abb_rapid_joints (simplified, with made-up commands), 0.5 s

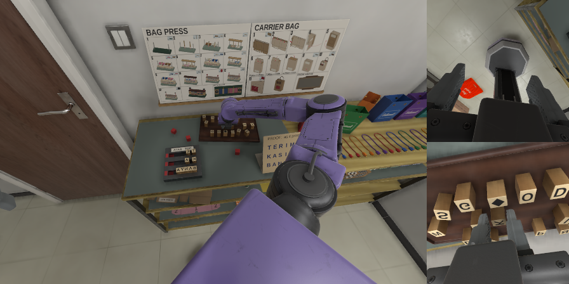R joints 85 86 71 98 -102 -65 -91, 485 -556 54, 30 -30 -91, 71 70 0, 27. L joints 152 41 54 105 99 110 -166, 427 176 406, 0 0 -100, 0 -100 0, 94. Torso joints 776. Head -46 51. Camera 103 -55 686, 44 -45 -78, -72 -69 0
T_ROB_R: MoveAbsJ [85.2,85.7,71.2,97.8,-101.7,-65.4,-91.5], v10, fine, tool0;
T_ROB_R: g_MoveTo 26.8;
T_ROB_L: MoveAbsJ [152.4,40.8,53.8,105.4,98.6,110.1,-165.9], v10, fine, tool0;
T_ROB_L: g_MoveTo 94.0;
Set_torso [776.0];
Set_head [-46.2,51.0];

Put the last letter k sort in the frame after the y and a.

T_ROB_R: MoveAbsJ [84.6,84.8,70.6,96.4,-102.3,-63.8,-91.8], v20, fine, tool0;
